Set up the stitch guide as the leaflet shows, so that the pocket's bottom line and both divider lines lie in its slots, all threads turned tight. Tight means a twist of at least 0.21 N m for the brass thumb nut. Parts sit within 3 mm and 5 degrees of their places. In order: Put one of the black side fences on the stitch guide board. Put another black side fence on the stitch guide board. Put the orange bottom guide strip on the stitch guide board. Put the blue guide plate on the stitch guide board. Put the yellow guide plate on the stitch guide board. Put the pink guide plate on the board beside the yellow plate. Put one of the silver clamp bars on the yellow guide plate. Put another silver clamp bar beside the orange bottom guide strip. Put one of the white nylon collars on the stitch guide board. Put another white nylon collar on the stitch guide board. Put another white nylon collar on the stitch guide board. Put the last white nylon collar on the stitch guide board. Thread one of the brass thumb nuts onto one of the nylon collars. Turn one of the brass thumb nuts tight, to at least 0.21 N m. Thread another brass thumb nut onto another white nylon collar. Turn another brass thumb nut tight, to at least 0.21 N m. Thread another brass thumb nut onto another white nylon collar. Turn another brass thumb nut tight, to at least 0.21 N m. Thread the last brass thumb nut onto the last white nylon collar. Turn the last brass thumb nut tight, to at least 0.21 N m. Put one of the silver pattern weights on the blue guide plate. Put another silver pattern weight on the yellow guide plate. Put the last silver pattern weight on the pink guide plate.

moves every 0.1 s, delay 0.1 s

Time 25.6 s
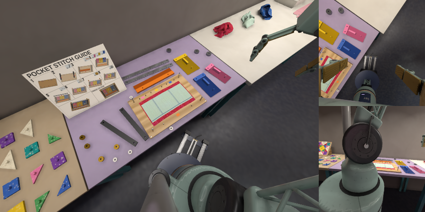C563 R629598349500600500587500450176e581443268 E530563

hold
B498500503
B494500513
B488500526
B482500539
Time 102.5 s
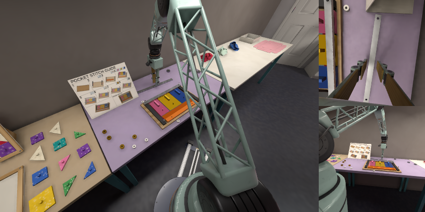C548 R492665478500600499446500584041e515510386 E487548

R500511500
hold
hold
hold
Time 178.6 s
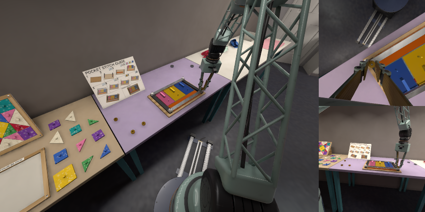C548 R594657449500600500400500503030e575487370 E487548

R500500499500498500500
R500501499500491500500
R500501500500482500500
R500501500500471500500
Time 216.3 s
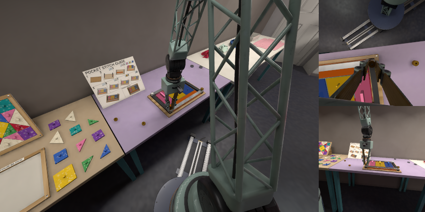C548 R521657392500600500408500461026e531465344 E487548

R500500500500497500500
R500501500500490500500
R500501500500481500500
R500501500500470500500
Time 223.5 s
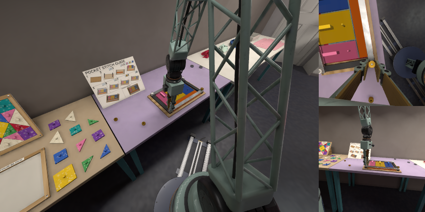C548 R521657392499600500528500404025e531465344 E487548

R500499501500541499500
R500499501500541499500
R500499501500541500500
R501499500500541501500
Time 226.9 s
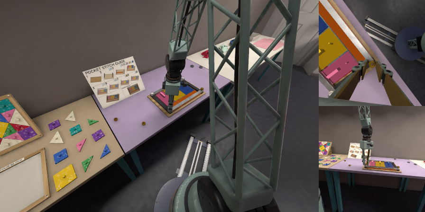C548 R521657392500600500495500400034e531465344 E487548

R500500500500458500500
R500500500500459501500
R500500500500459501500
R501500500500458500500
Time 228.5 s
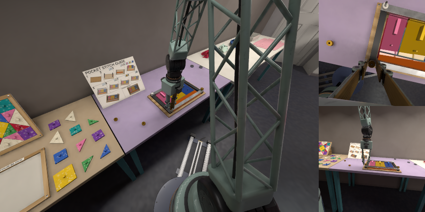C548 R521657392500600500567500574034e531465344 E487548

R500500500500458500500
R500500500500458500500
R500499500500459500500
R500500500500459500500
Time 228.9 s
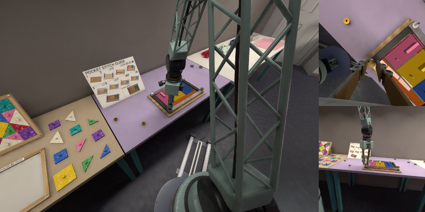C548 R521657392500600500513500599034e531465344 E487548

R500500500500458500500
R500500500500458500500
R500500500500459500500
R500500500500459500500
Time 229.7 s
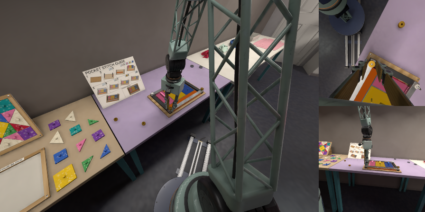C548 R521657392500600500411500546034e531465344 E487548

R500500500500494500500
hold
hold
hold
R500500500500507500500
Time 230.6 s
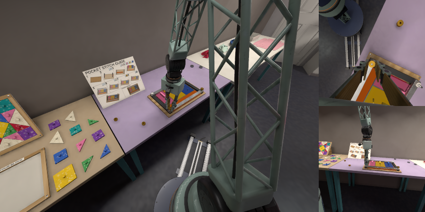C548 R521657392500600500422500562025e531465344 E487548

R499500500500543500500
R499500500500543500500
R499500500500543500500
R500500500500543500500
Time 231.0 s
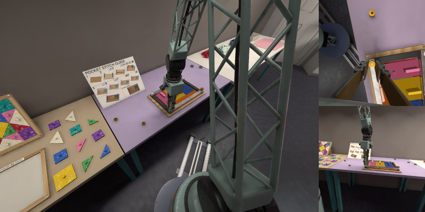C548 R521657392500600500473500596025e531465344 E487548

R499500500500542500500
R499500500500542500500
R499500501500543500500
R499500501500543500500
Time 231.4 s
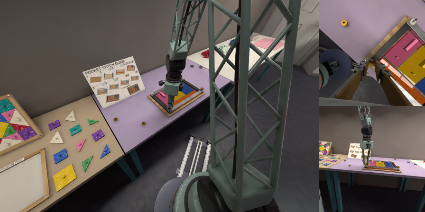C548 R521657392500600500535500594025e531465344 E487548

R499500501500542500500
R499500501500542500500
R499500501500542500500
R500500501500541500500
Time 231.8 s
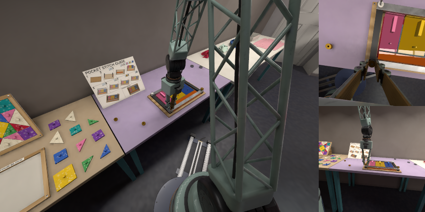C548 R521657392500600500583500556025e531465344 E487548

R500500501500541500500
R500500501500541500500
R500500501500541500500
R500500501500541500500
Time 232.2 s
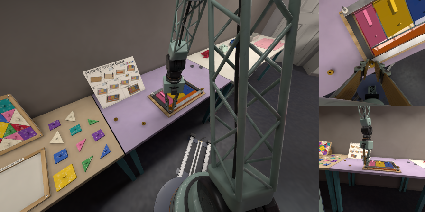C548 R521657392500600500600500499025e531465344 E487548

R500500501500541500500
R500500501500541500500
R500499501500541500500
R500499501500541500500
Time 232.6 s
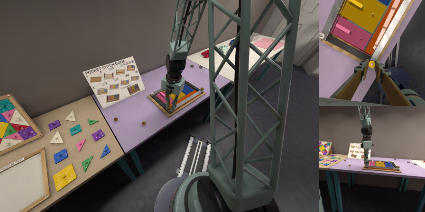C548 R521657392500600500582500443025e531465344 E487548

R500499501500541500500
R500499501500542500500
R500499501500541500500
R500499501500541500500
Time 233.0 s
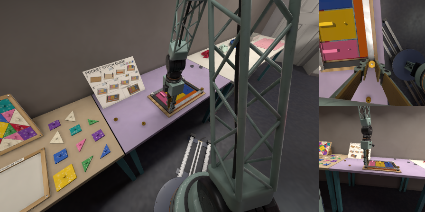C548 R521657392500600500534500406025e531465344 E487548

R500499501500541500500
R500499501500541500500
R500499500500541500500
R500499500500541500500
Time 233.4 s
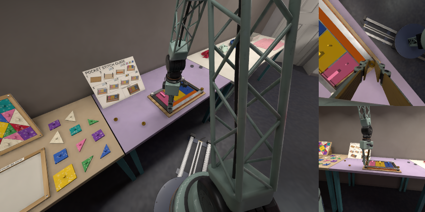C548 R521657392500600500475500403025e531465344 E487548

R500499500500542500500
R500499500500541500500
R500499500499541500500
R500499500500533500500
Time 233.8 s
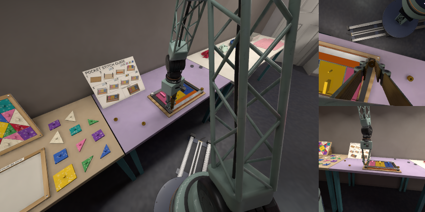C548 R521657392500600500424500435025e531465344 E487548

R500499500500518500500
hold
hold
R500499500500500500510
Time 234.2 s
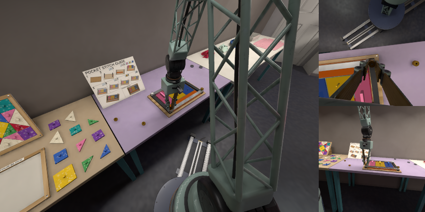C548 R521657392500600500408500460025e531465344 E487548

R500499500500500500509
hold
hold
R500500500500499500500
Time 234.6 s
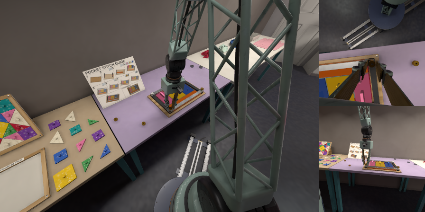C548 R521657392500600500408500460034e531465344 E487548

R500501500500493500500
R500501500500485500500
R500500500500473500500
R500500500500464500500
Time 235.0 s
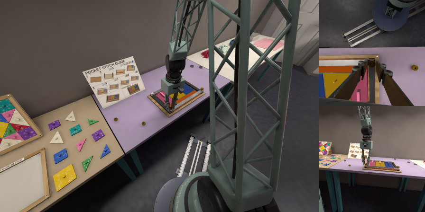C548 R521657392500600500415500447034e531465344 E487548

R500500500500460500500
R500500500500459500500
R500500500500458500500
R500500500500458500500
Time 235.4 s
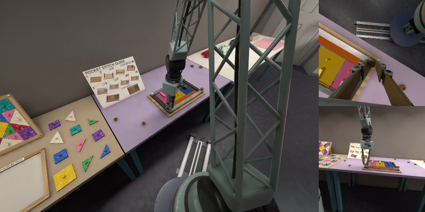C548 R521657392500600500459500409034e531465344 E487548

R500500500500458500500
R500500500500459500500
R500500500500459500500
R500500500500458500500
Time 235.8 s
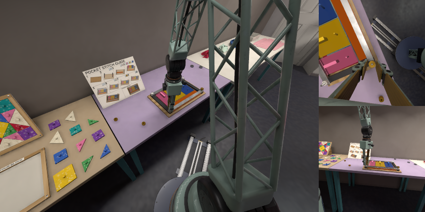C548 R521657392500600500518500402034e531465344 E487548

R500500500500458500500
R500500500500459500500
R500500500500459500500
R500500500500458500500
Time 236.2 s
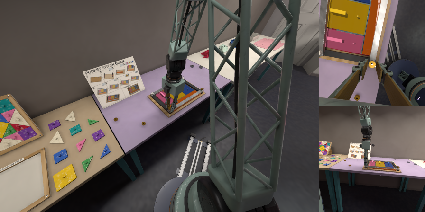C548 R521657392500600500571500430034e531465344 E487548

R500500500500458500500
R500500500500459500500
R500500500500459500500
R500500500500459500500
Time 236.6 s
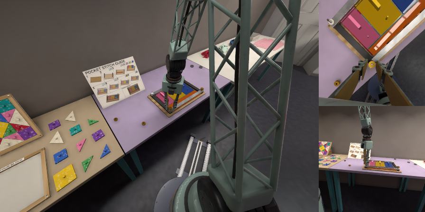C548 R521657392499600500599501483034e531465344 E487548

R500500500500458500500
R500500500500458500500
R500500500500458500500
R500500500500459500500
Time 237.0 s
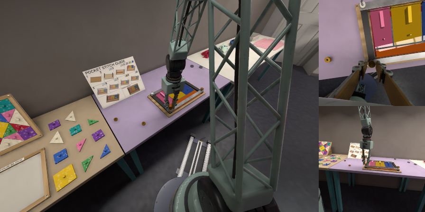C548 R521657392500600500590501543034e531465344 E487548

R500500500500459500500
R500500500500458500500
R500500500500458500500
R500500500500459500500
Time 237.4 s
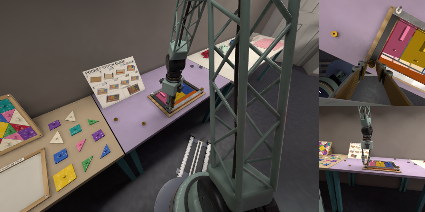C548 R521657392500600499549501587034e531465345 E487548

R500500500500459500500
R500500500500459500500
R500500500501459500500
R500500500500461500485
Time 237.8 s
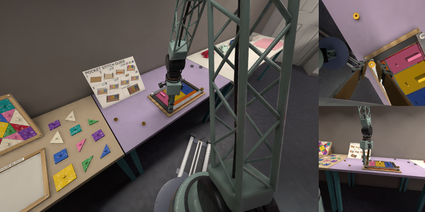C548 R521657392500600499491501600034e531465345 E487548

R500500500500474500500
R500500500500489500500
hold
hold
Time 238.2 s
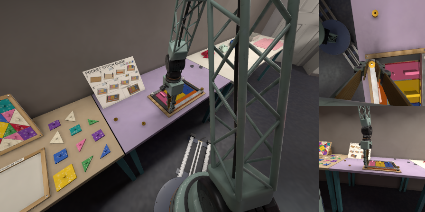C548 R521657392500600500460500592025e531465345 E487548

hold
R500500501500503500500
R500500501500516500490
R500500501500532500500
R500500500500541500500
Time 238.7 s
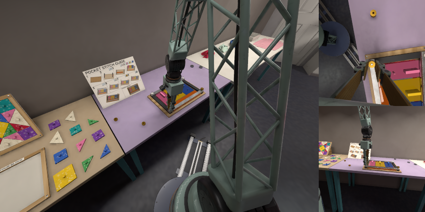C548 R521657392500600500468501595025e531465345 E487548

R500500500500544500500
R500500500500544500500
R500500500500543500500
R500500500500543500500
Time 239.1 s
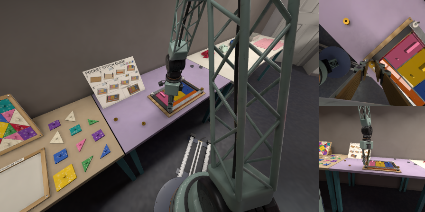C548 R521657392500600500529500596025e531465345 E487548

R500500500500542500500
R500499500500541500500
R500499500500541500500
R500499500500542500500
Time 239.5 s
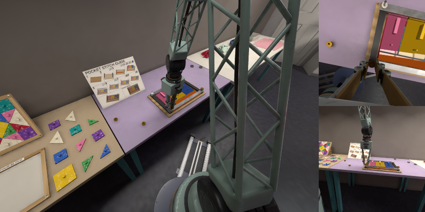C548 R521657392500600500579500561025e531465344 E487548

R500499500500541500500
R500499500500541500500
R500499500500541500500
R500499500500541500500
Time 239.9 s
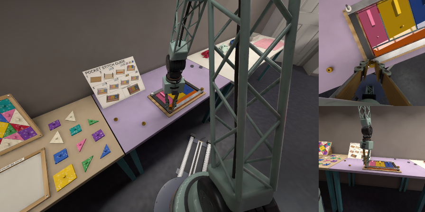C548 R521657392500600500600500506025e531465344 E487548

R500499500500541500500
R500499500500541500500
R500499500500541500500
R500499500500542500500
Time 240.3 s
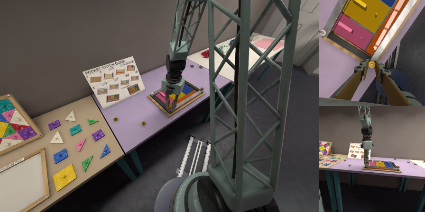C548 R521657392500600500586500448025e531465344 E487548

R500499500500541500500
R500499500500541500500
R500499500500541500500
R500499500500542500500
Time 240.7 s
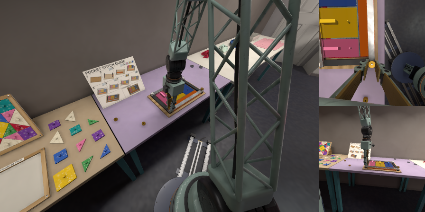C548 R521657392500600500541500409025e531465344 E487548

R500499500500542500500
R500499501500538500500
R500499501500523500490
R500499501500509501490
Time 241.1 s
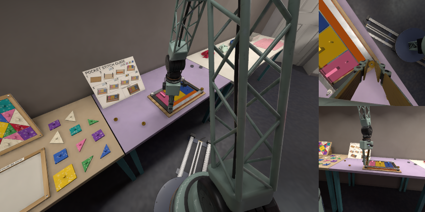C548 R521657392500600500486500401027e531465344 E487548

R499500501500502501490
hold
hold
hold
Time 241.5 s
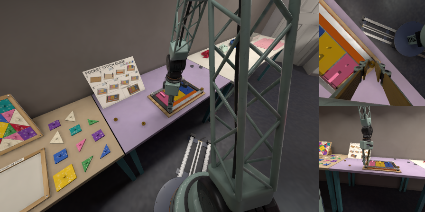C548 R521657392500600500478500402027e531465345 E487548

hold
hold
R500500501500500499510
R500500501500499500509
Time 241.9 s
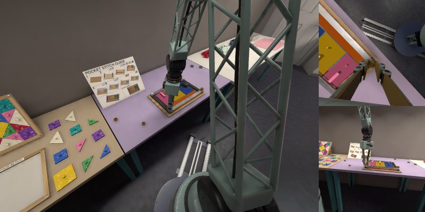C548 R521657392499600500478500403027e531465345 E487548

hold
R500499499500500500500
R499497499
R500489500
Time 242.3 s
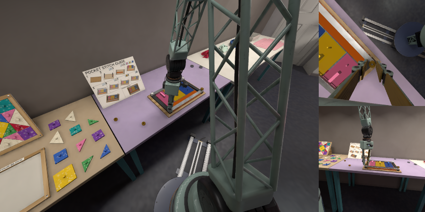C548 R521657392500600500478500402036e531465344 E487548

R495482499500498500500
R480481496500492500500
R463486494500483500507
R454493493500473500500
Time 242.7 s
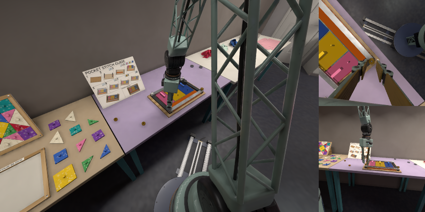C548 R517651392500600500483500402036e530462339 E487548

R451497492500466500500
R450500491500463501500
R450500491499463501500
R450500492499463502500
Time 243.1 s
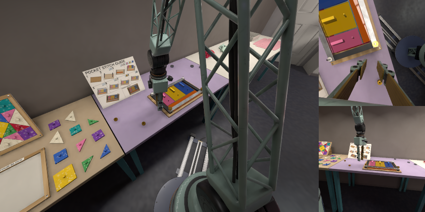C548 R498649388501600501527500404043e518461334 E487548

R449501492499463502500
R450501491499464502500
R450501491499463502500
R450500491499463502500
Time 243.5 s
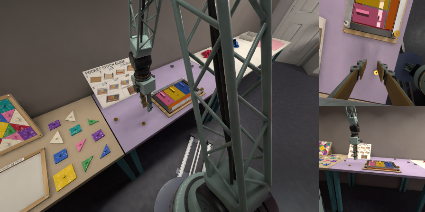C548 R477649385502600500572499431043e506463332 E487548

R450500491499463502500
R450501491499463502500
R450501492500463502500
R449502492499463502500
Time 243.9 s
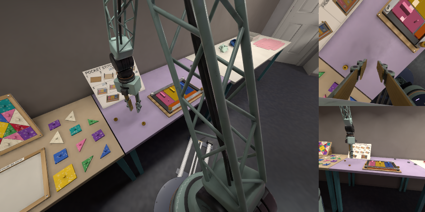C548 R456649381502600500597498478043e494466329 E487548

R450503491499464502500
R450506492499464502500
R453508492500463502500
R459512494500463502500
